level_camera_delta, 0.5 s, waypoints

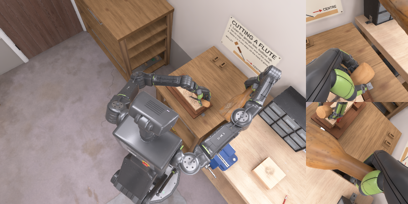R 547 1174 583, 24 90 -36, -56 43 71, 0, tips 13 47 120, 20 42 122, 4 47 123, -12 47 122, -27 47 108. L 298 1291 588, 17 87 -46, -88 -7 -48, 32, tips 17 -22 124, 20 -69 125, 4 -67 125, -13 -62 121, -27 -64 109. Base. Camera 2278, -2 91 42, 100 2 0

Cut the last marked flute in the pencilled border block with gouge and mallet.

R496499496499500502500t515535477i497472480m501490494r500501500l500500500 L500500500500500500485t501462486i501522492m500510497r501504499l500500500 B500500500
